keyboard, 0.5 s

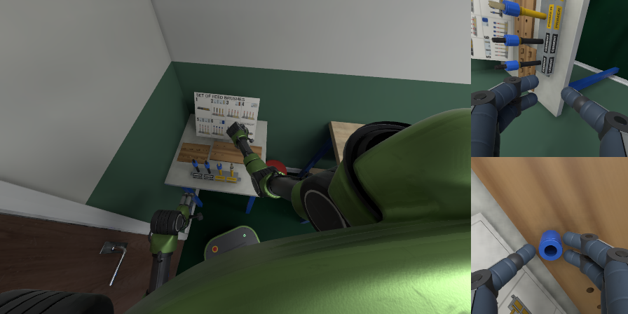R 43 876 601, 1 100 2, -57 2 -82, 31, tips 0 -25 145, 12 23 146, -12 23 147. L -207 731 191, 5 66 75, -4 75 -66, 26, tips 0 22 145, 12 -21 147, -12 -21 147. Base. Head -22 60. Camera 924, 0 87 50, 100 0 0

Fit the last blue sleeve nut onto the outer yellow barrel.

R> a1 f1 x2 thumb 0 2 0 index 0 -2 0 middle 0 -2 0
